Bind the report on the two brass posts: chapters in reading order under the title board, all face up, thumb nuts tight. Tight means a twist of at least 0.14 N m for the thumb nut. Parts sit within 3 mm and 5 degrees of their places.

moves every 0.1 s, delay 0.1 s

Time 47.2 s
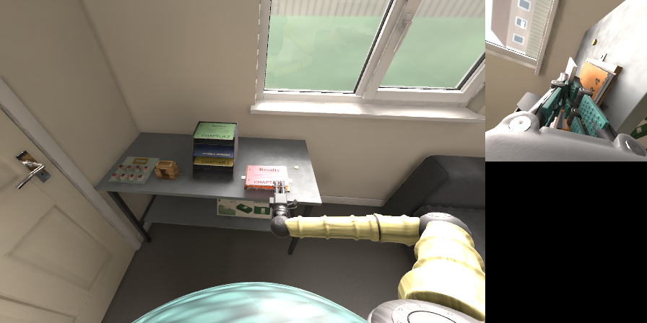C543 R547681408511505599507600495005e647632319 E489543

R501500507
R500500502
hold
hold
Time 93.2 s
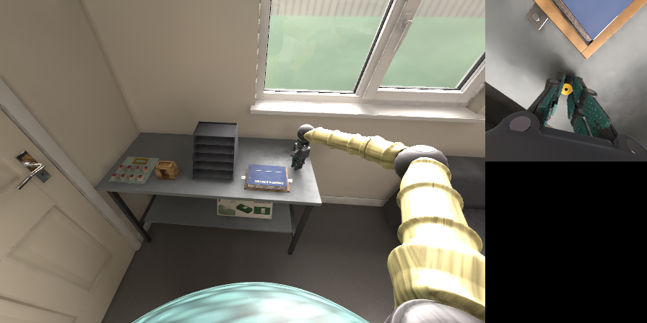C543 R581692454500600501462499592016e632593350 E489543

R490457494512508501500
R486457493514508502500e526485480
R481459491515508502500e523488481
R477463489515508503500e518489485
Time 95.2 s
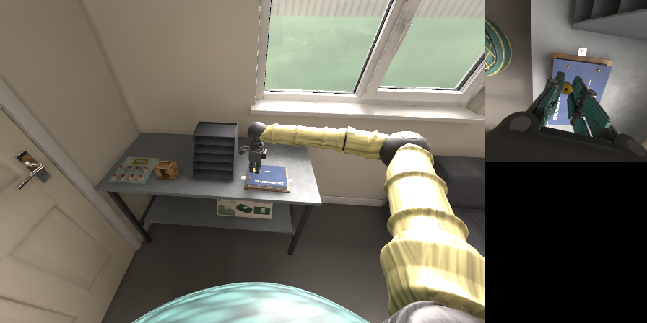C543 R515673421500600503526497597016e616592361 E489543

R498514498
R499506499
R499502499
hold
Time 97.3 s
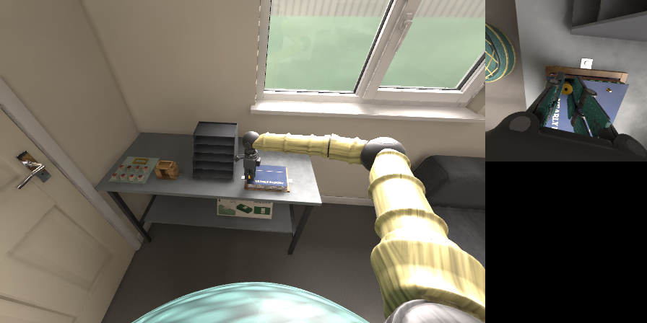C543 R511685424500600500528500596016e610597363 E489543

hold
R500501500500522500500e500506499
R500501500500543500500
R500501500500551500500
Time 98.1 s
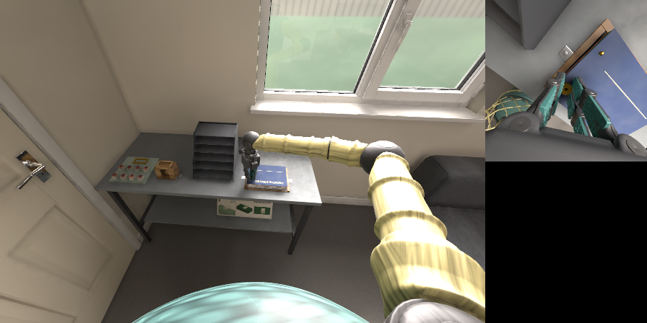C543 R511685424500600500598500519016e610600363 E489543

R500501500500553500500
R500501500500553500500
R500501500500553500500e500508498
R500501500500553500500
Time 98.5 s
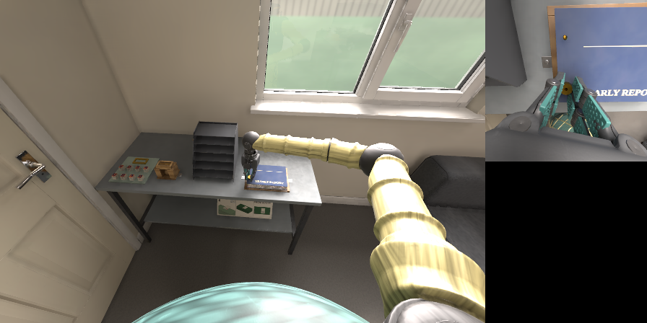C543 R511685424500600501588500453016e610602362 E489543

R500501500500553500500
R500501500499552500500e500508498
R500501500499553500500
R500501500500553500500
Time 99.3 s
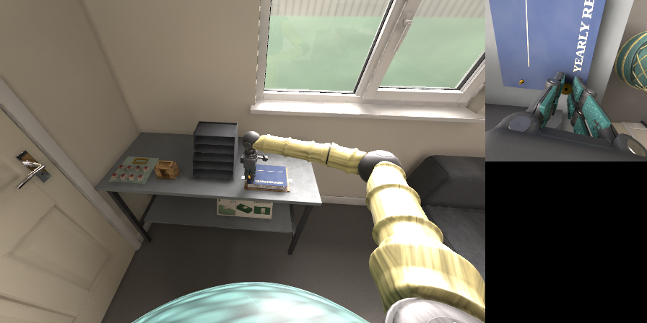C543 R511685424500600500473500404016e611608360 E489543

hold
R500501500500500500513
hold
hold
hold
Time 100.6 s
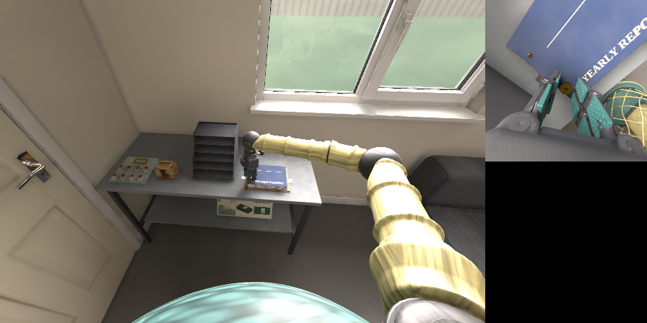C543 R511685424500600500554500416030e610604362 E489543

R500499500500448500500
R500499500500448501500
R499499500500448501500
R500500499500448500500e500496501
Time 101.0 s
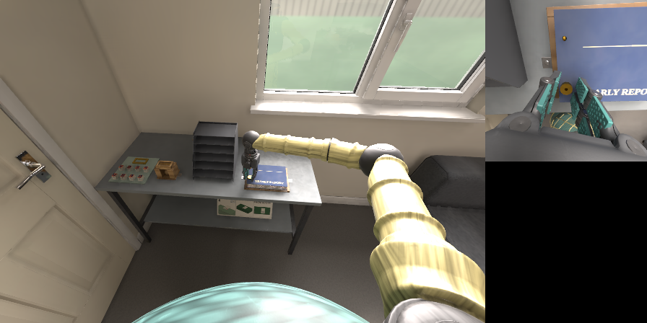C543 R511685424500600500598500479030e610601362 E489543

R499499500501448500500
R500500500501448500500
R500499500500448500500e500494501
R500500499500448500500
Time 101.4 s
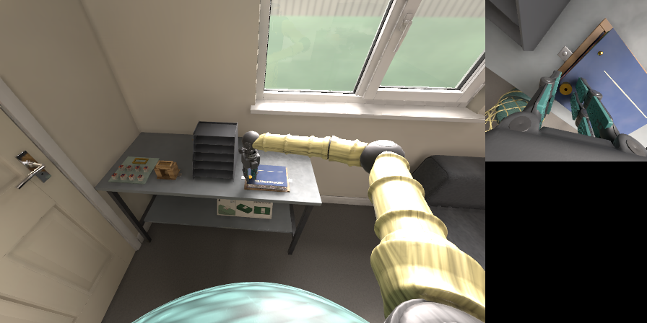C543 R511685424500600501589500546030e610599363 E489543

R499500499500448500500e499497501
R500500500500448500500
R500499500500448500500
R499499500500448500500e499497501
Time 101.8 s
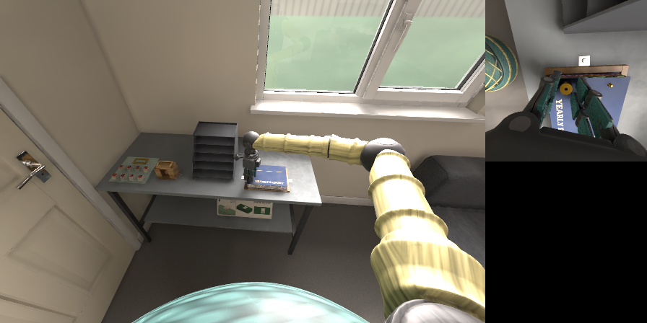C543 R511685424500600500521500598030e610597363 E489543

R499500499500448500500
R500500500500448500500
R500499500500448500500e499497501
R499499500500448500500
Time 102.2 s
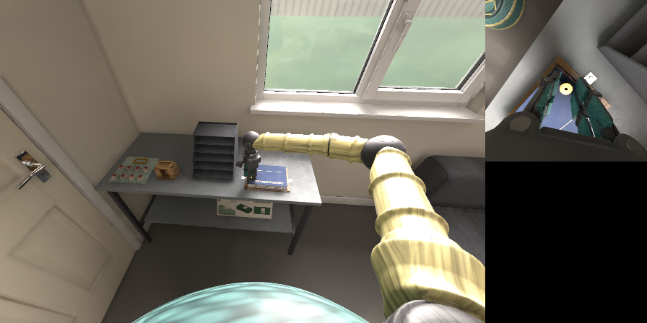C543 R511685424500600500446500584030e609595364 E489543

R500500499500448500500
R500499500500448500500
R499500500500449500500e499497501
R499500500500449500500
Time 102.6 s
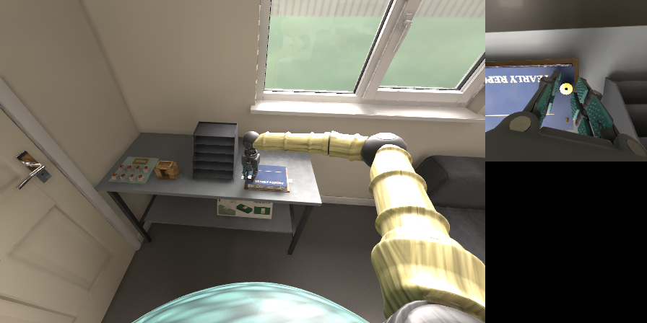C543 R511685424500600500402500521030e609593364 E489543

R500500499500448500500e499498501
R500499500500448500500
R500499500500463500500
R499499500500485500500
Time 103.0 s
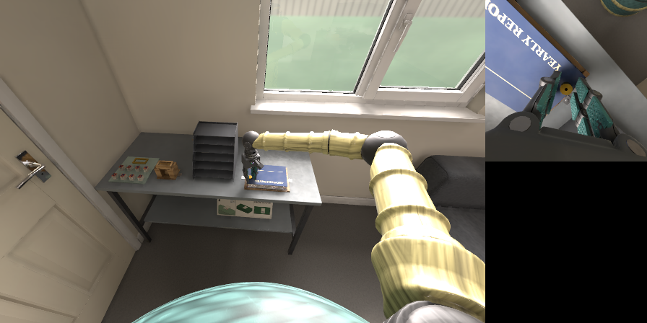C543 R511685424500600500411500454030e609591365 E489543

R499500499500497500500
hold
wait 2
R500500500500500500470
hold
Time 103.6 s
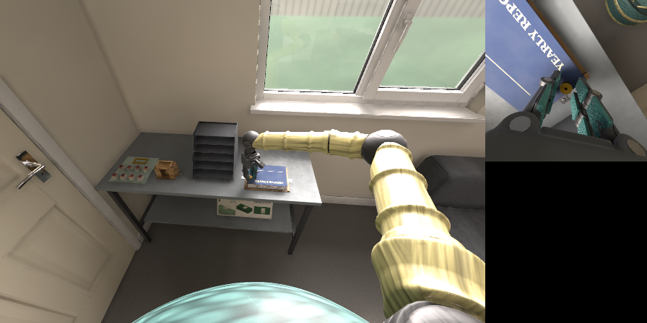C543 R511685424500600500413500451030e609591365 E489543

hold
hold
R499500500500503500500
R499500500500510500500
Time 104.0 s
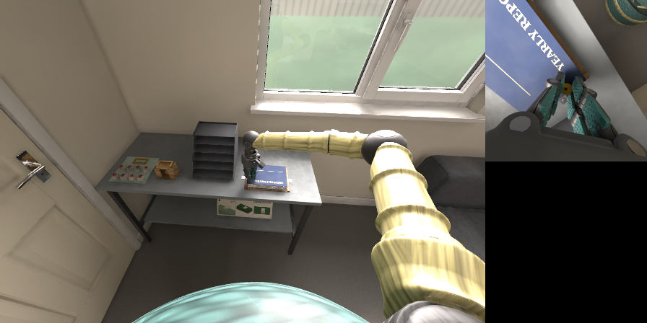C543 R511685424500600500412500452017e609591365 E489543

R500501500500520500500e501504499
R500501500500534500500
R500501500500546500500e502506498
R499501500500552500500
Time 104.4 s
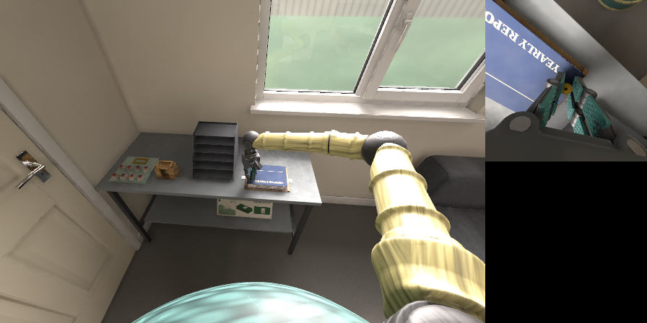C543 R511685424500600500401500489017e609593364 E489543

R499501500500553500500
R499501500500553500500e499505500
R499501500500552500500
R499501500500552500500e500507499
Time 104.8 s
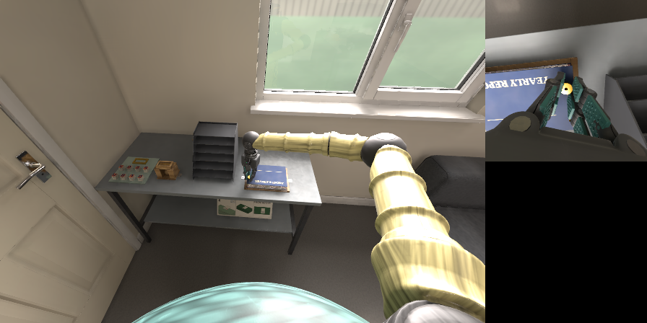C543 R511685424500600500422500563016e609594364 E489543

R499501500500553500500
R499501500500552500500
R499501500499552500500e500506499
R499501500499553500500
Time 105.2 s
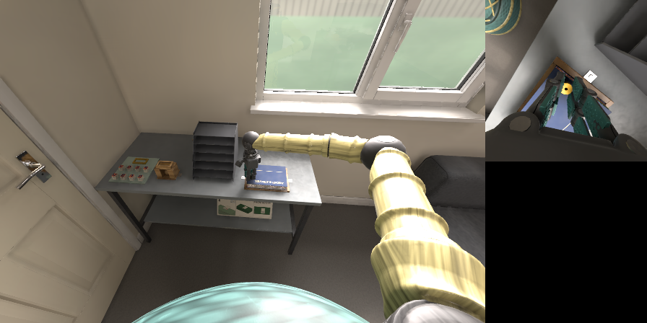C543 R511685424500600500489500599016e609596364 E489543

R499501500500553500500e501507498
R499501500500552500500
R499501500500552500500
R499501500500553500500e500507499
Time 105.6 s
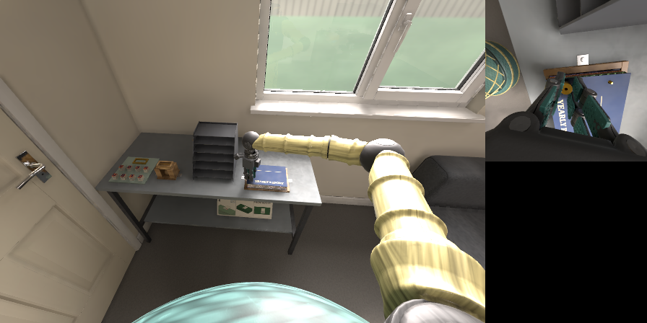C543 R511686424500600500562500578016e610598363 E489543

R499501500500553500500
R500501500500552500500
R499501500500552500500e501507498
R499501500500552500500
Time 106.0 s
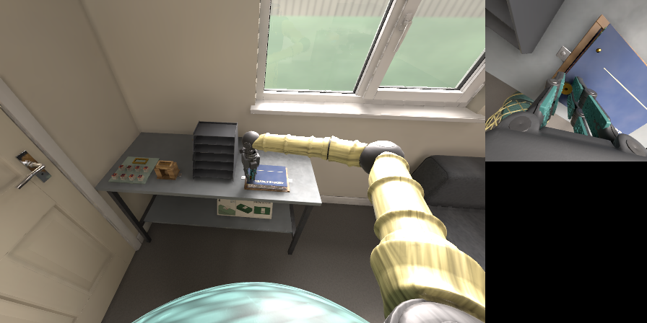C543 R511685424500600500599500511016e610601362 E489543

R499501500500553500500
R499501500500553500500e500508498
R499501500500552500500
R500501500500552500500
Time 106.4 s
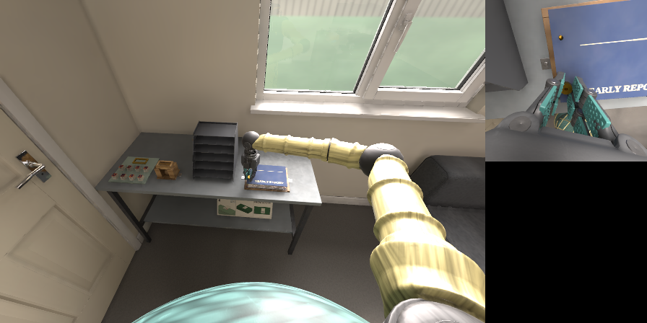C543 R511685424500600500578500438016e610603362 E489543

R499501500499553500500e500508498
R499501500499553500500
R499501500500552500500e499510498
R499501500500550500500
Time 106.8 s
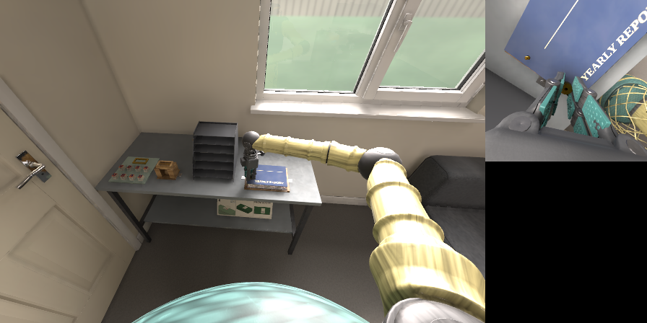C543 R511685424500600500511500401016e610607361 E489543

R499501500500533500500
R499501500500512500500
hold
hold
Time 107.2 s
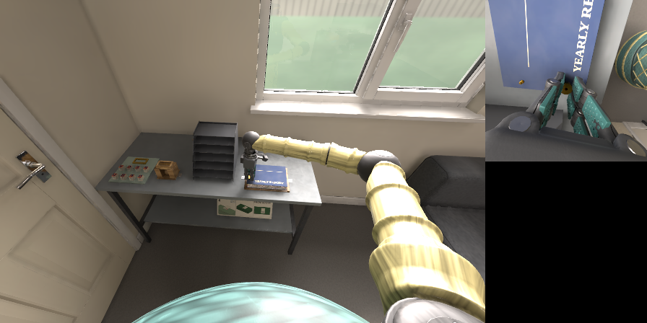C543 R511685425500600500473500404016e610608361 E489543

R499501500500500500513
hold
hold
hold
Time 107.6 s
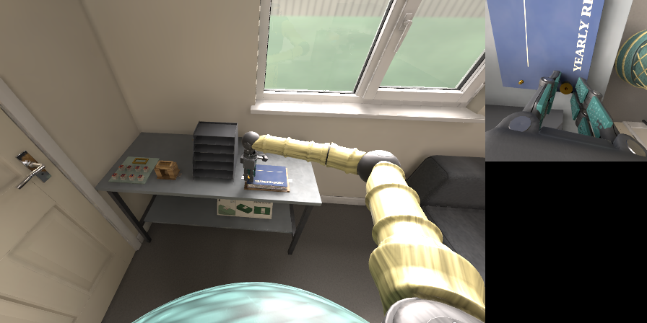C543 R510686424500600500473500404030e610608361 E489543

R501499500500497500500
R500498500500489500500
R500498500500477500500
R500499499500463500500
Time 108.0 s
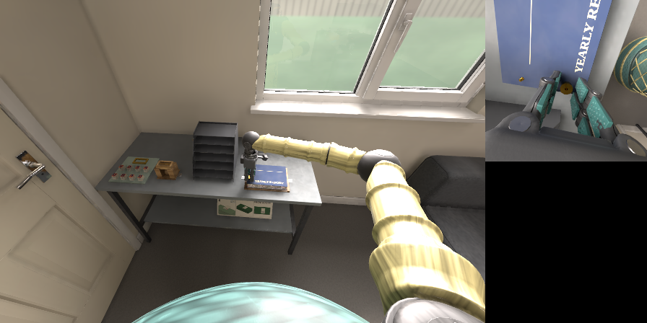C543 R511685424500600500490500400030e610607361 E489543

R500499499500454500500e500496501
R499499500500450500500
R499500500500449500500
R500500500500449500500e500495501
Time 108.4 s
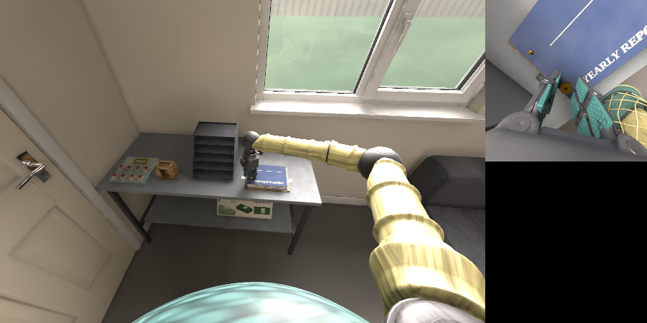C543 R511685424500600500559500419030e610604362 E489543

R500500499500449500500
R500499500500450501500
R500499500500450501500e501495501
R500500499500449500500
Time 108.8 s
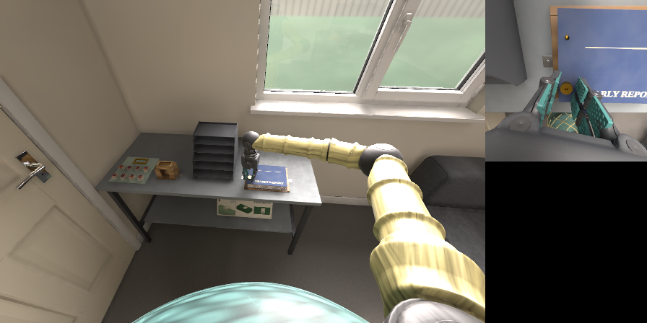C543 R511685424500600500596500473030e610602362 E489543

R499499500501449500500
R499499500501449500500e500494501
R500500499500450500500
R500500500500450500500e499497501
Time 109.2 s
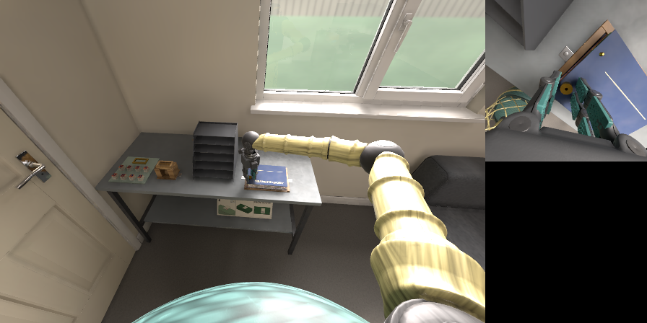C543 R511685424500600501588500547030e610599363 E489543

R500499500500449500500
R500500499500449500500
R500499500500449500500e498497502
R499499500500449500500
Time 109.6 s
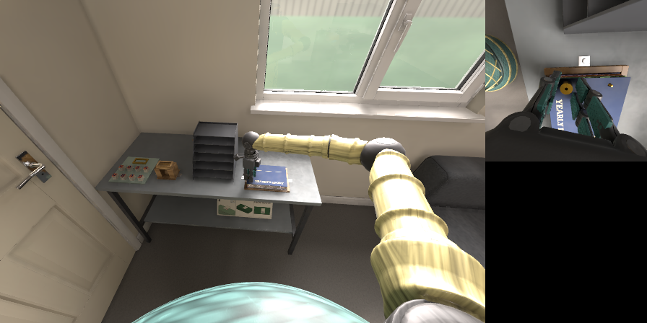C543 R511685424500600500521500598030e610597363 E489543

R500500500500450500500
R500500500500450500500e499496501
R500499500500449500500
R499499499500449500500
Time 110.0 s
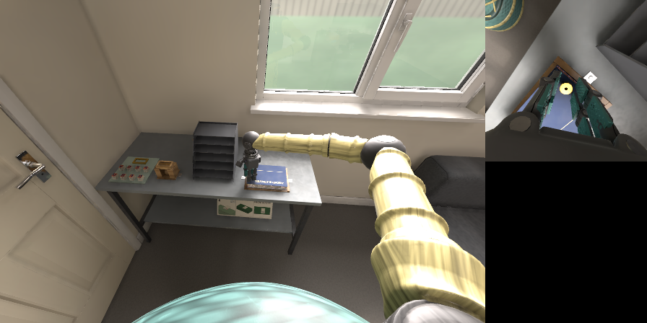C543 R511686424500600500448500585030e609595364 E489543

R499499500500449500500e499498501
R499500500500450500500
R500500499500450500500
R500499499500449500500e499496501
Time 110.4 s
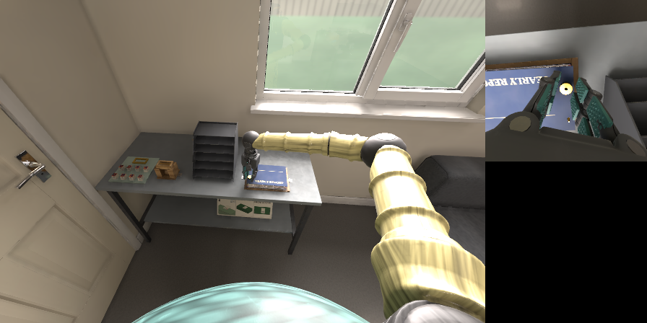C543 R511685424500600500403500526030e609593364 E489543

R500500500500449500500
R500500500500450500500
R500500500500449500500e500499500
R499499500500452500500
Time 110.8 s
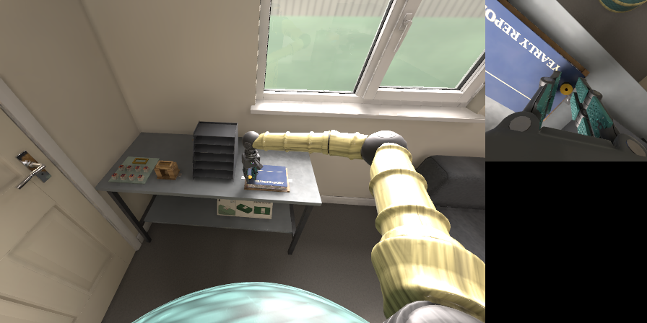C543 R511685424500600500413500451030e609592365 E489543

R500500499500471500500
R499499500500490500500
hold
hold
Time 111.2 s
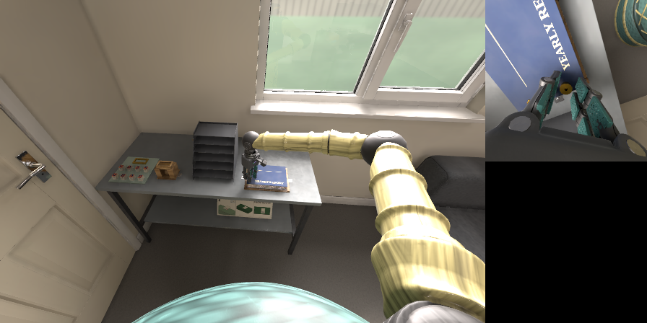C543 R511685424500600500429500430030e608592365 E489543

R500500500500501500470
hold
hold
hold
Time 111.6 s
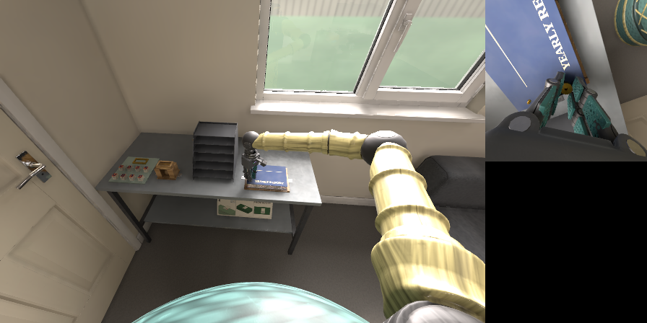C543 R511686424500600500428500431017e608592365 E489543

R500500499500501500500
R500500499500507500500
R499500499500517500500
R499501500500531500500
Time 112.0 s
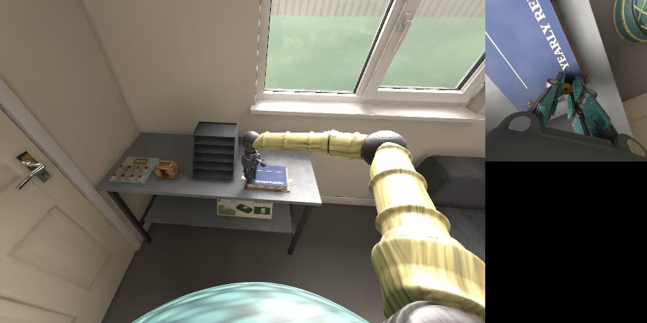C543 R511686424500600500420500440017e609592365 E489543

R499501500500544500500e501505499
R499501500500550500500
R500501499500551500500
R500501499500551500500e501504499
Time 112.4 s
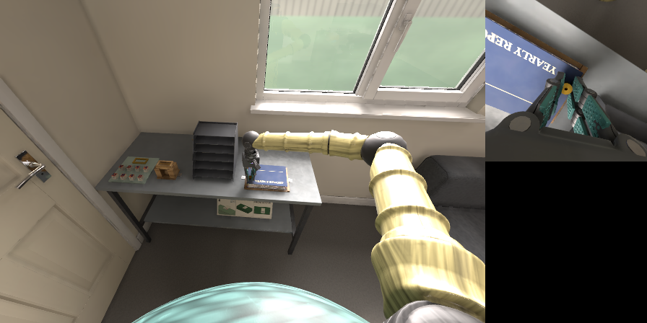C543 R511685424500600500400500497017e609592365 E489543

R499501500500551500500
R499501500500551500500e500507499
R499501500500550500500
R499501500500551500500
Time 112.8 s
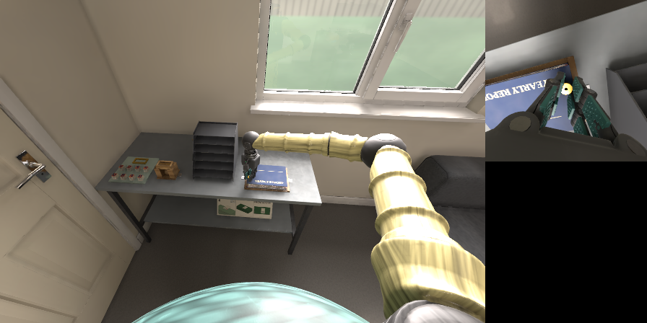C543 R511685424500600500432500573017e609594364 E489543

R499501500499551500500e500506499
R499501500499551500500
R499501500500551500500e500506499
R499501500500551500500
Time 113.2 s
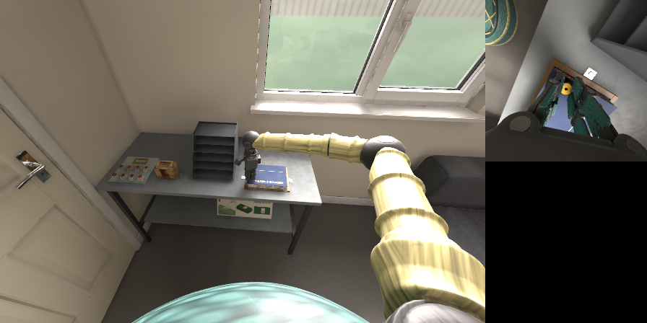C543 R511685424500600500502500600017e609596364 E489543

R499501500500551500500e501507498
R499501500500551500500
R499501500500550500500
R499501500500551500500e500506499
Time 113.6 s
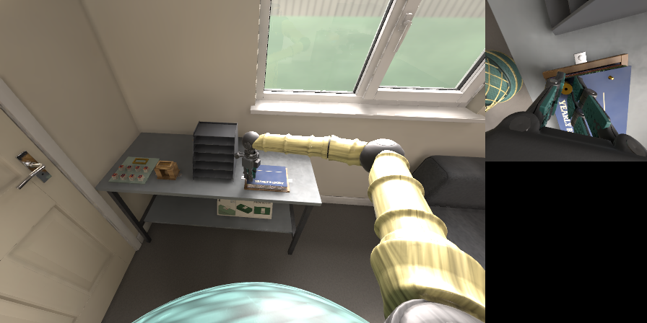C543 R511686424500600500564500577017e610598363 E489543

R499501500500551500500
R499501500500551500500e501507498
R499501500500551500500
R499501500500551500500
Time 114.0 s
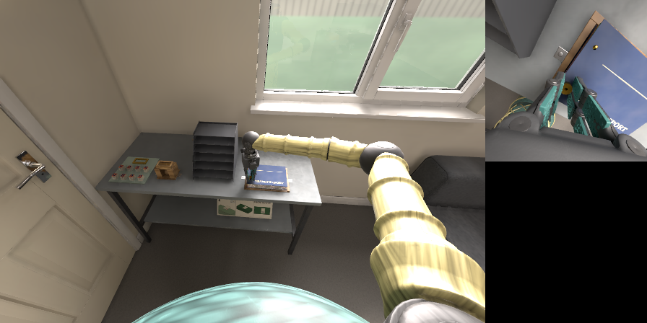C543 R511686424500600500600500502017e610601363 E489543

R499501500500551500500e500509498
R499501500500551500500
R499501500500551500500
R499501500500551500500
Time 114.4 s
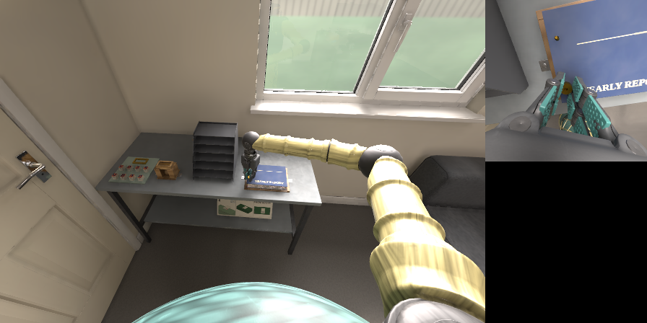C543 R511686424500600500580500440017e610603362 E489543

R499501500500550500500e500508498
R499501500500550500500
R499501500500551500500
R499501500500551500500e500508498
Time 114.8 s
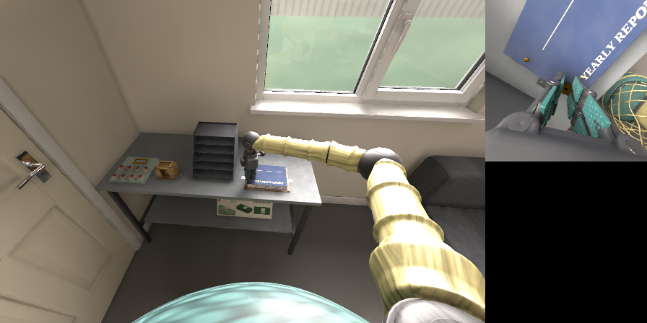C543 R511686424500600500507500400017e610606361 E489543

R499501500500538500500
R499501500500517500500
hold
hold
